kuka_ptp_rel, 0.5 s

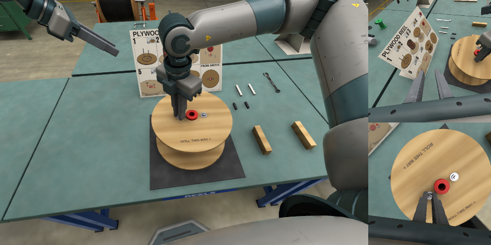R joints 101 31 -97 122 -83 84 146, 485 -100 1023, 0 0 -100, -84 -55 0, 12. L joints 93 39 -75 94 -75 66 -18, 689 71 1171, 20 -64 -74, -95 -30 0, 29. Torso joints 730. Base. Camera 128 -19 1448, 59 -16 -79, -26 -97 0

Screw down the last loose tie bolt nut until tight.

R: PTP_REL {A1 0.44, A2 -0.09, A3 -0.37, A4 0.46, A5 -0.29, A6 -0.26, A7 2.08}
R: GRIP(27.1)
L: PTP_REL {A1 0.03, A2 0.04, A3 0.00, A4 0.14, A5 -0.03, A6 -0.02, A7 0.10}
